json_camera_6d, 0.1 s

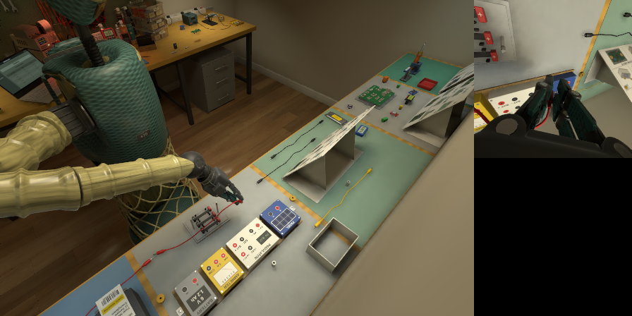R -5 142 901, 60 52 60, 72 -68 -13, 11. Base. Camera 893, -3 -68 -73
{"arm": {"position": [-0.005, 0.142, 0.901], "rotation": [-0.342, -0.511, 0.789, 0.721, -0.681, -0.129], "gripper": 0.011}, "base": [0.000, 0.000, 0.000]}

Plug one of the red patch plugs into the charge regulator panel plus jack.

{"arm": {"position": [0.013, 0.151, 0.894], "rotation": [-0.386, -0.422, 0.820, 0.758, -0.651, 0.022], "gripper": 0.000}, "base": [0.000, 0.000, 0.000]}
